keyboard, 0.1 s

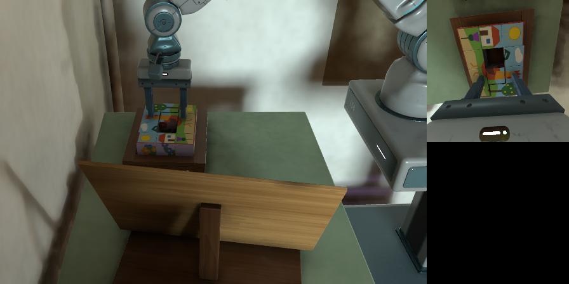R -90 538 865, 1 100 1, -100 1 1, 62. Camera 612, 2 58 81, 100 -3 0

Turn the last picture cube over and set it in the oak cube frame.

-
